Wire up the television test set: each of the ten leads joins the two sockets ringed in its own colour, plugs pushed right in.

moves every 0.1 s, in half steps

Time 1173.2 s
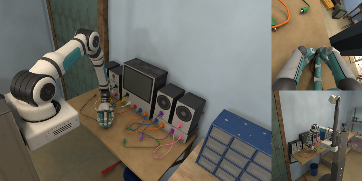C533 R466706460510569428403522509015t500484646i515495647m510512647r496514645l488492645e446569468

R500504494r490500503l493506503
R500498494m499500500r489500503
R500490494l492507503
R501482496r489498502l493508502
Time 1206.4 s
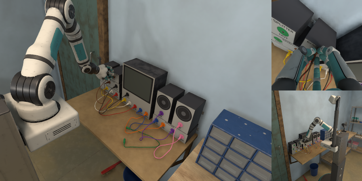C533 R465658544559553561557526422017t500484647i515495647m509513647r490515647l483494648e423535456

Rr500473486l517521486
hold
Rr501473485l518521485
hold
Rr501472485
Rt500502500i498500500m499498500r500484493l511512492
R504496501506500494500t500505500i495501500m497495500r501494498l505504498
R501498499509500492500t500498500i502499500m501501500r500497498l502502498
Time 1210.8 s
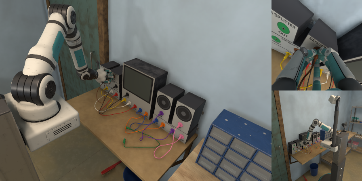C533 R465662544563542566560528425007t500489645i511497646m506508646r493510646l488495646e422542461

hold
hold
R503498500
R507498504
R511498509
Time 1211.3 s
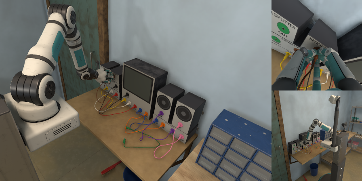C533 R465662544563542566560527425007t500489645i511497646m506509646r493510646l488496646e422542461

R515498513
R518498516
R519500517r521471472
R518500516
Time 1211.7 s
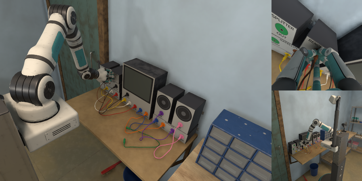C533 R466662545563542566560527425007t500489645i510497645m505509646r492510646l488496645e423543461

hold
R515498513
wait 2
R513498510
R508498506t500518488i475508481m485478480r517477480l525508481
R507498504t500506497i491503495m494492495r506491495l509503495
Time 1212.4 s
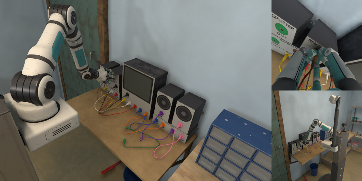C533 R466662545563542566560527425007t500489645i510497645m506509646r492510646l488496646e423543461

R506498503t500499500i501500500m499500500r500500501l500501500
R506498500m500501500r500501500l499500500
R504500499r500500499
R503500497t500499499i501500499m501500499l500500499
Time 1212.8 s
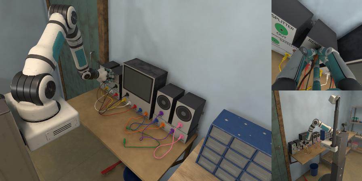C533 R466662545563542566560528425011t500487646i512497646m506511647r491512647l485495646e423543461

R500498497t500497500i503499500m502502499r499501499l498499499
R499496496t500492500i508497500m506507499r496506499l494498499
R496492493t500488501i513495501m509511500r493510499l489496500
R495484489t500488501i517494501m508510501r493510500l489497501
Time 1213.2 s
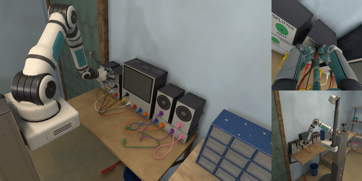C533 R466661544563542566560528425029t500478646i520494645m513518645r486518646l478493645e422542461

R492478489i510496501r496506500l493498501
R489470486i504498501r498503501
R485464481497500503500t500501501i500500501m500499501r501499501l501500501
R475456480494500506500t500502499i498501499m498497499r502498499l503501499
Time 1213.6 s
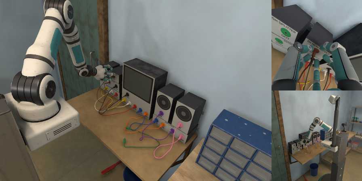C533 R463654541562544565560527425038t500473647i527491647m516522647r484522647l474492647e421536457

R466456480491500508500t500511496i487504494m492488494r509488494l514504494
R468464484488500511500t500501500i498501500m500499500r501500500l501500500
R475476491488500511500
R487488496493500507500t500495502r496505503
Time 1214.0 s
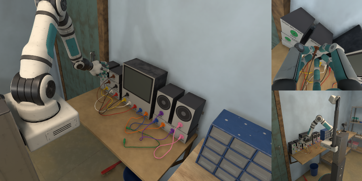C533 R456648539558553561558526423032t500476646i524492646m514519646r486520646l477492646e417527449

Rm502503501
hold
Rl499500500
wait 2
R495498491t500503500i497501500m498497500r502498500l503501500
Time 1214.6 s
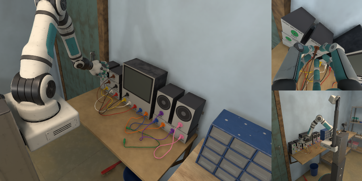C533 R456648539558554561558526423036t500474646i525492646m515521647r485520647l475492646e417526449

R489498486t500503499i497501499m497497499r503497499l504501499
R482498478t500511495i485505493m491487493r510487492l515505493
R479498470499498501500t500501500i499500500m499499500r501499500l501500500
R488496453487492498500t500504498i494502497m496494497r504494497l507502497
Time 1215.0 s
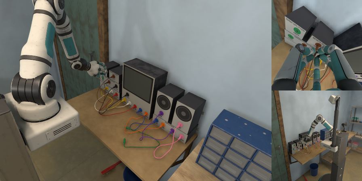C533 R452648535558554561558525423018t500482644i516495643m510513643r491513643l485495643e416525447

R501496438476484495500t500510495i486504492m491488492r509488492l514505492
R520506420466480494500t500498501i502499501m501501501r499501501l499500501
R536518405459478495500t500503499i496501498m497496498r502496498l504502498
R544526399458480496500t500492505i510497506m506509506r493509506l489497506
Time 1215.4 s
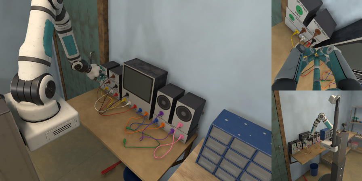C533 R456650518552566555570504428013t500483644i514495642m508511643r492511642l487496642e419518438

R547530399459482498500
R550532402462484501500
R553534402465486504500
R554536401466488505500t500499500
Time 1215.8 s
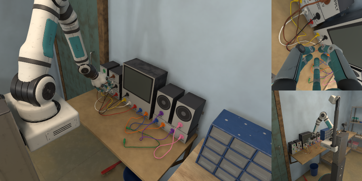C533 R467658496546580539579485440027t500478647i520493646m513517647r487517647l480493647e427515432

R556536402469490508500
R556538402472492511500i501500500
R556540399473492512500
R556542399477492514500
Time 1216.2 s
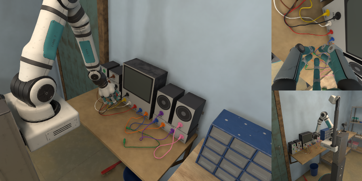C533 R479667474537590523584479450028t500478647i521493646m513517647r487518647l479493647e438515428

R556544399480494517500
R556544399483496517500
R556544399487496518500
R556546399491496520500
